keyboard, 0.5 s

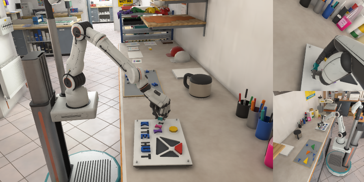R 115 698 1104, 1 100 1, 94 0 -35, 11, tips 21 44 176, 22 88 178, 10 63 89, -14 60 80, -31 59 72. Base. Camera 764, -2 43 90, 100 4 0

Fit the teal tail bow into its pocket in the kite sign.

> d1 f5 s7 x11
